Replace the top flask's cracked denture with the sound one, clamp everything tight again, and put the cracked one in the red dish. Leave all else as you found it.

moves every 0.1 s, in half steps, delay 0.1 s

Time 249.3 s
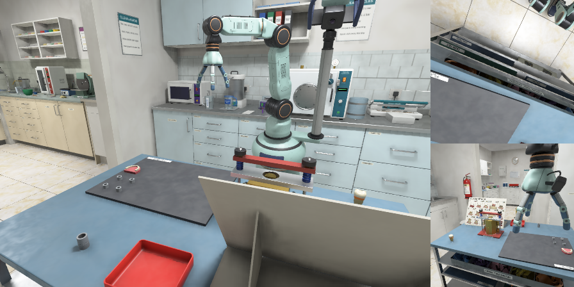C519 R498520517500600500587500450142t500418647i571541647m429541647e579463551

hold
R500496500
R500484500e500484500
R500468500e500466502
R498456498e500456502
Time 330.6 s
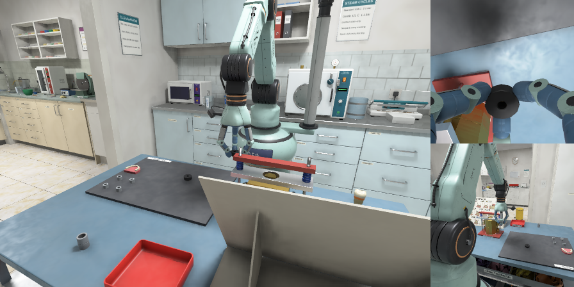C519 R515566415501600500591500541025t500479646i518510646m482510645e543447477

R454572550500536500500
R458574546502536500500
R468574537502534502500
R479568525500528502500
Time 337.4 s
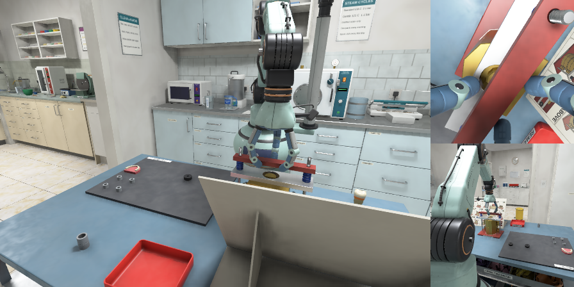C519 R536556377500600500460500409044t500470646i526515647m474515647e550461457

Rt500508500i493496500m507496500
Rt500502499i497497498m502498498
Rt500505497i494495496m505495496
Rt500506496i495494495
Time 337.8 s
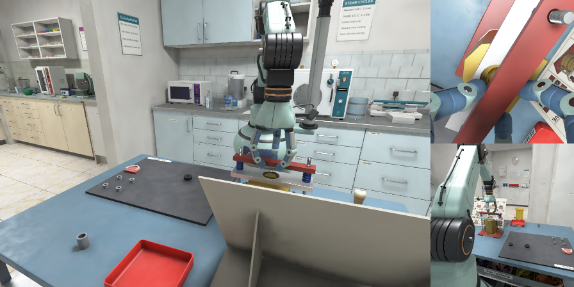C519 R536556377500600500460500409033t500474647i520513647m480513647e550461457

Rt500510497i494493497m507493497
Rm505494498
hold
hold
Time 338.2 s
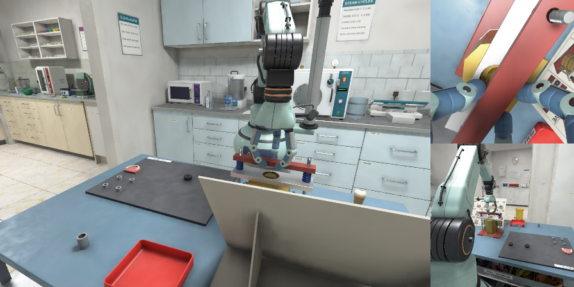C519 R536556377500600500460500409029t500474647i518512646m482512645e550461457

R500482500i497493498m503493498
R500462500
R500446502
R502442504
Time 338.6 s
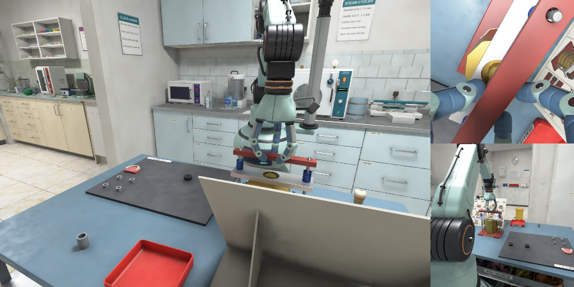C519 R536551377500600500460500409029t500474647i518512646m482511646e550460458

R511454514
R525478529t500510496i498493498m502493498
R540510548
R553538562
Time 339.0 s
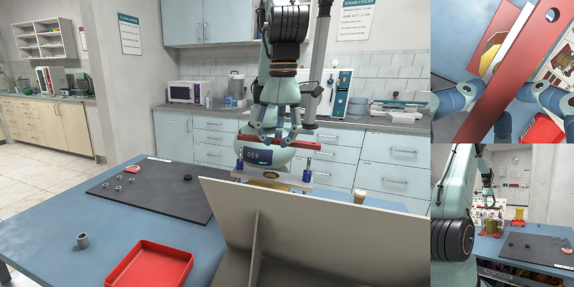C519 R541545383500600500460500409029t500474647i518511646m482511646e553453465

R555558566500500500500
R551570562
R548580556
R544584552
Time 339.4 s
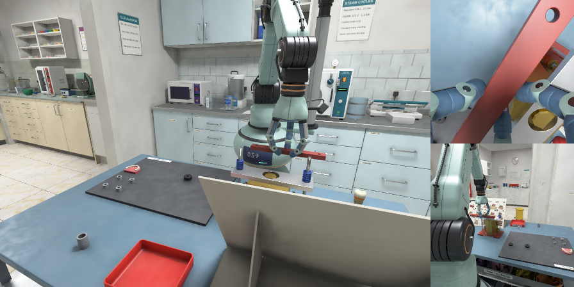C519 R551557395500600500460500409030t500474647i518511646m482511646e556449470

R542588550
R540590548
R536592546
R534592541
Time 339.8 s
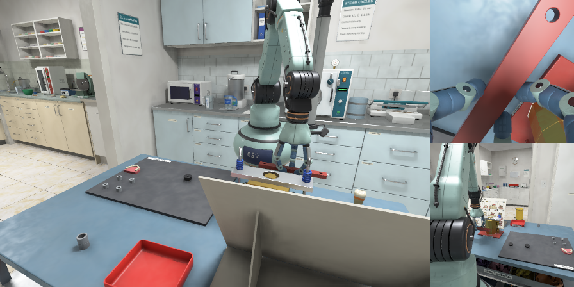C519 R562580408500600500460500408030t500474647i518511646m482511646e560452466

R529580533
R523564525
R511536514
hold
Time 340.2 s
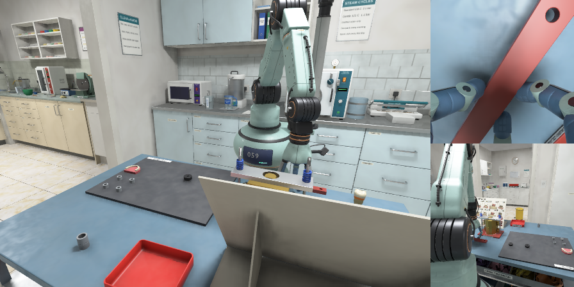C519 R566594413500600500460500409030t500474647i518511646m482511646e562456460

R500498500
hold
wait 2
R498518498506500498500
R498534496510500494500
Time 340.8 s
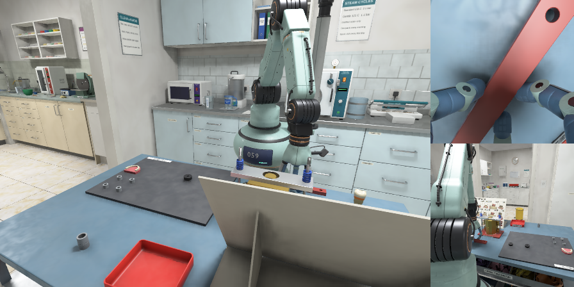C519 R566594413500600500460500408030t500474647i518511646m482511646e562457460

R498534494508500496500
R498524498
R500512502
Rt500508497i499496499m501496499
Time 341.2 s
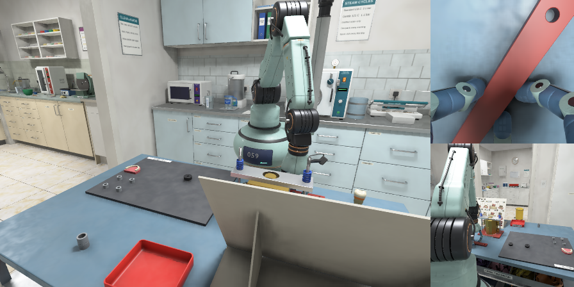C519 R566601413502600506460506409029t500474647i518511645m482511645e562463454

Rt500503499i500498500m500499500
Rt500499500i501501500m499501500
Rt500497500i503502501m497502501
R500504500t500495500i505503501m495503501
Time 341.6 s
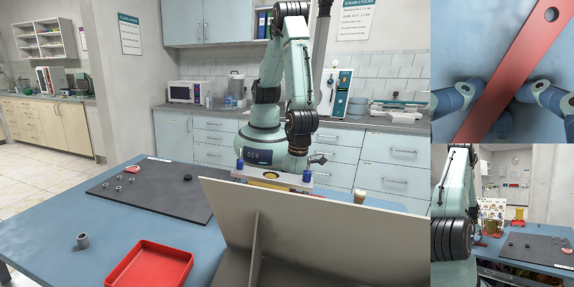C519 R566601413502600505460505409030t500472647i518511645m482511645e562463454

Rt500493499i511506501m489506501
Rt500493499i514507501m487507501
Rt500498500i514507502m486507502
R500500500t500501500i512505502m488506502
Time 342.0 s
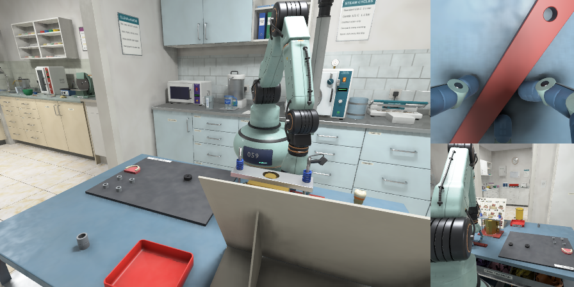C519 R566601413502600505460506409043t500465647i523515645m477514645e562463454

R500480500502504500500i510504502m490504502
R498454498500510500500t500506500i500499502m500499502
R492434490498520500500t500511500i491495500m509495500
R485426481500530500500t500505500i489494500m511494500
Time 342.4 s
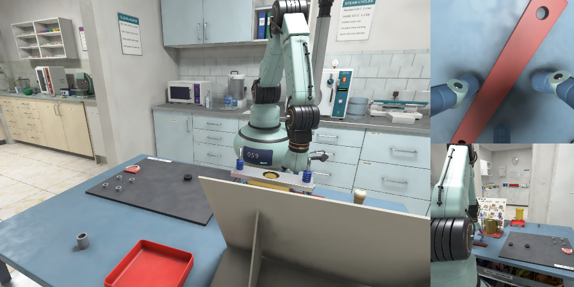C519 R566596412502600505457505410058t500467647i534519647m466519647e562460457

R477428473500534500500t500506499i489495499m510495499
R473432467500534500500t500504498i495498498m505498498
R467434467500534502500t500503500i496498500m504498500
R463438466498534502500t500502500i497498499m503498499
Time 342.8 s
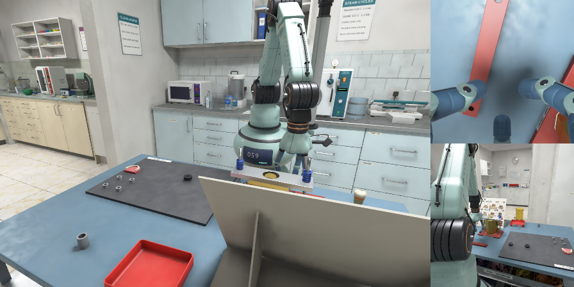C519 R561580407503600504436505423034t500476646i522513646m478513646e559453464

R459440464498534502500t500499501i499499501m501499501
R455442464500534502500t500502500i497498499m503498499
R451444466500536502500t500499501i500500501m500500501
R449448468500536502500t500499500
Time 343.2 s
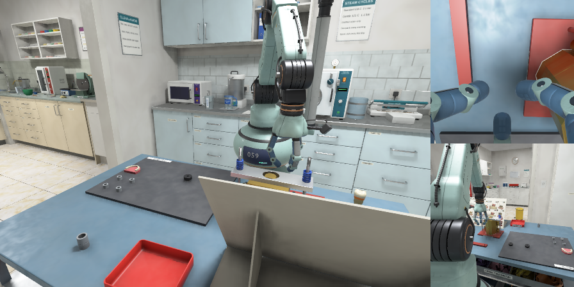C519 R553566399502600502418503443030t500477646i520511646m480511646e556451468

R445450470500534502500
R441450470500534502500
R439454473498534502500
R435458477498534502500
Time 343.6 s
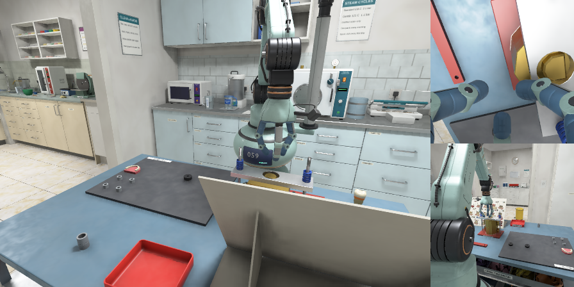C519 R539554391502600501405502470031t500476646i520512647m480512647e551452468

R433462481500534502500
R431466485500534502500
R432472489500532502500
R442478494500526502500
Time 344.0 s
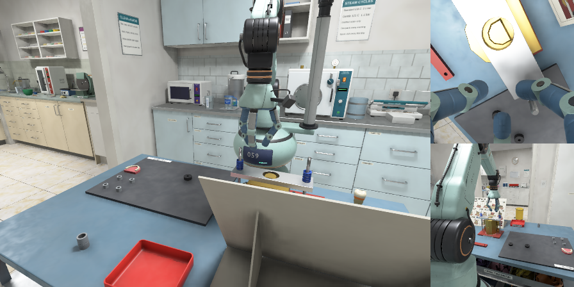C519 R526546388501600500400501493031t500476646i520512647m480512647e547453467

R468488497500514502500
R490496500
hold
hold
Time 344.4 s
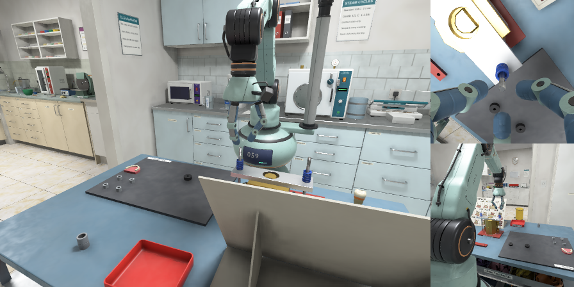C519 R518543387500600500400500505031t500476646i520512647m480512647e544454466

R500526500
R500550500500500502500
R500560500
R500558500
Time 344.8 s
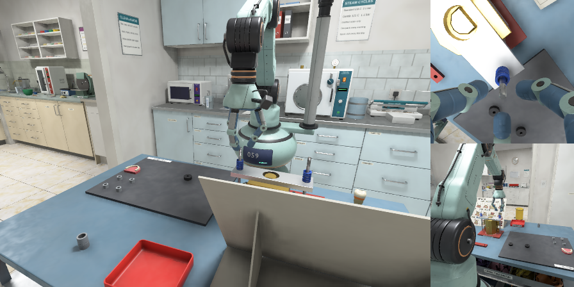C519 R518550387499600500400499505031t500476646i520512647m480512647e543456464

R500552500
R500542500
R500524500
R500508500
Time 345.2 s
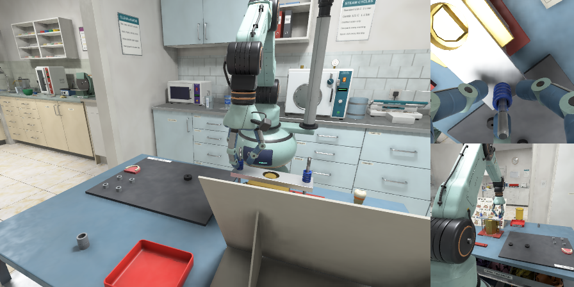C519 R518560387499600500400499505031t500476646i520512647m480512647e543459461

hold
hold
Rt500505500i494497499m506497499
Rt500511500i490494499m510494499
Rt500511500i495497500m505497500
